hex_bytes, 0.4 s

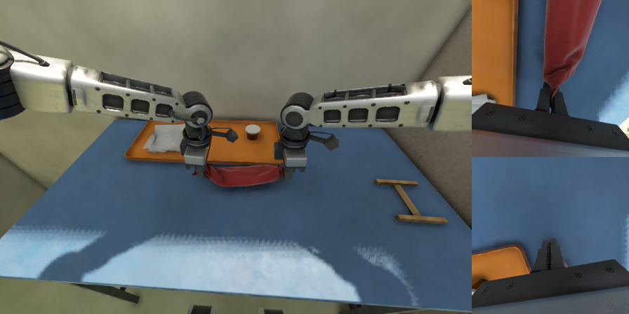R 153 405 331, 10 99 -1, -6 0 -100, 5. L -103 406 340, -8 100 1, -6 0 -100, 5. Base. Camera 460, 0 71 70, 100 0 0

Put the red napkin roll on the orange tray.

6DD51E72C8A17FB7F8F116D151A75889C7F47F0F17800800800
